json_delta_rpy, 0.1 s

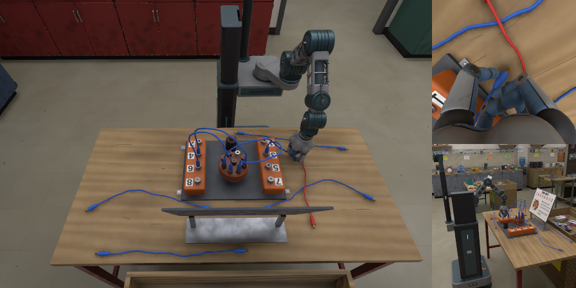R 138 -503 32, -5 5 -100, 17 -98 -6, 23, tips 0 -27 157, -15 0 130, 0 16 157, 23 0 97. Base. Camera -252 -1186 990, 1 62 -78, 100 -2 0

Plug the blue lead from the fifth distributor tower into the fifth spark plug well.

{}
